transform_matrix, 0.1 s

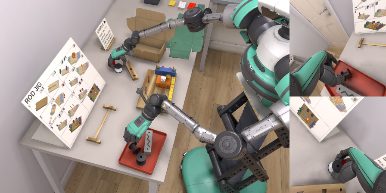R 576 -520 34, -1 0 -100, 99 -17 -1, 37, tips 15 20 124, 24 72 125, 7 72 125, -10 40 63, -21 39 57. L 555 25 106, 5 -1 -100, -88 -48 -4, 28, tips 15 -17 125, 15 -77 125, 7 -44 74, -10 -41 66, -22 -39 60. Base. Camera 624 721 1157, -11 -66 -75, -99 15 1
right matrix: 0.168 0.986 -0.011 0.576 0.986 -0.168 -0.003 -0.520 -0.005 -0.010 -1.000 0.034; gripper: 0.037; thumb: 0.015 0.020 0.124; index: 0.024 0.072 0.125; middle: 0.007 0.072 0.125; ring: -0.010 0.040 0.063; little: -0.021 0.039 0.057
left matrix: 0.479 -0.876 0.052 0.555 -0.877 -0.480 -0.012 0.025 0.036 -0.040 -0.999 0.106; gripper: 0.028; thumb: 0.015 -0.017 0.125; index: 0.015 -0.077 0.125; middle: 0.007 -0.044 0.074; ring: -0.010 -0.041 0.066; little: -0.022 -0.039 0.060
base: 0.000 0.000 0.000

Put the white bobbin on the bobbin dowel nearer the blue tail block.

right matrix: 0.168 0.986 -0.011 0.576 0.986 -0.168 -0.003 -0.520 -0.005 -0.010 -1.000 0.038; gripper: 0.022; thumb: 0.017 0.040 0.119; index: 0.023 0.061 0.123; middle: 0.006 0.062 0.122; ring: -0.010 0.040 0.060; little: -0.020 0.040 0.054
left gripper: 0.029; thumb: 0.015 -0.016 0.124; little: -0.022 -0.039 0.059
